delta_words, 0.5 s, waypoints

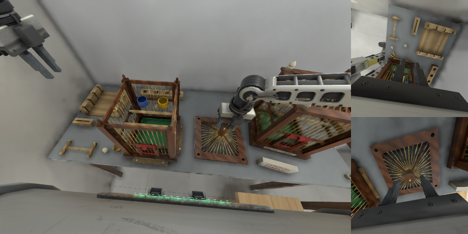R 217 436 259, 0 100 0, 99 0 -12, 54. L -374 209 316, 0 100 0, 9 0 100, 24. Base. Head 4 55. Camera 550, 0 82 58, 100 0 0

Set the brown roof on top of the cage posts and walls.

R down 47 near 2 L right 0 B500500500
